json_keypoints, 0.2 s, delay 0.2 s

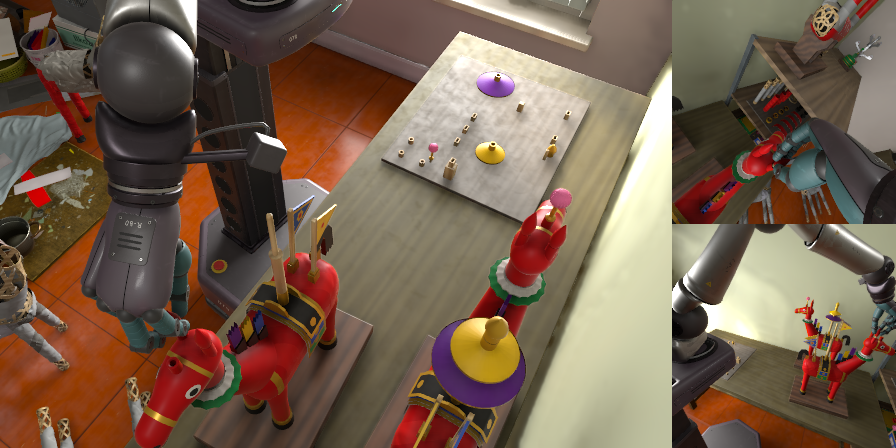R 463 -540 1183, -2 1 -100, 46 -89 -2, 4, tips 15 35 124, 24 52 125, 6 58 125, -10 43 56, -22 42 51. Base. Camera 734 -622 1672, -37 45 -81, 77 63 0
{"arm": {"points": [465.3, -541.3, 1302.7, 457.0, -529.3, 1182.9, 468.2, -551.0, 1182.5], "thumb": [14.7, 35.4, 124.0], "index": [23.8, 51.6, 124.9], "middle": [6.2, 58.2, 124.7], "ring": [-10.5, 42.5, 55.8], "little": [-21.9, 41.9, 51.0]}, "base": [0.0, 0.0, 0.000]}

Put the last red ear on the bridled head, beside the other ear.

{"arm": {"points": [465.1, -540.5, 1290.0, 457.8, -530.4, 1170.3, 467.0, -548.1, 1169.9], "thumb": [14.4, 44.4, 120.8], "index": [23.6, 50.3, 124.8], "middle": [5.9, 50.6, 121.1], "ring": [-10.7, 42.8, 55.4], "little": [-21.2, 41.0, 51.8]}, "base": [0.0, -0.1, 0.000]}
